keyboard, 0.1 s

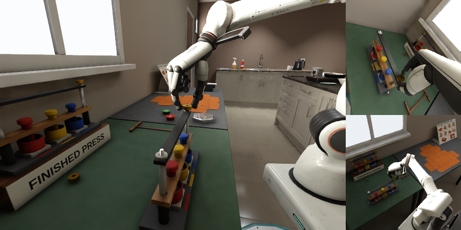R 46 143 525, 0 100 0, -90 0 -44, 17, tips 23 40 176, 22 94 177, 10 63 99, -14 59 88, -31 58 80. Base. Camera 337, 0 33 95, 100 0 0

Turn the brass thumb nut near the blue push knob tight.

> x5 thumb -7 3 0 index 7 -4 0
